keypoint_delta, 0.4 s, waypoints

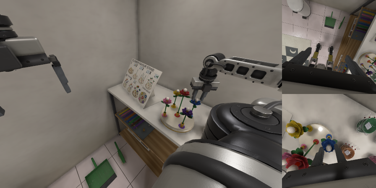R 320 324 423, 4 100 6, 99 -3 -15, 34. L -247 134 179, 0 100 0, 71 0 71, 110. Base. Head -45 35. Camera 504, 0 57 82, 100 0 0

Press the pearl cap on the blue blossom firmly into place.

R500504500 L500500500 B500500500
